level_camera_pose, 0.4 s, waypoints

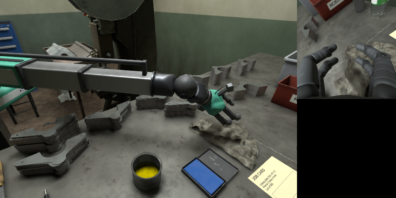R 311 371 517, 80 56 22, 6 29 -96, 41, tips 18 -29 146, 18 29 146, -18 29 146, -18 -29 146. Camera 1220, 0 52 86, 100 1 0
R578593379580556522506529404041t500500500i500500500m500500500r500500500

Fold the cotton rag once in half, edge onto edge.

R588594380576557531533508406041
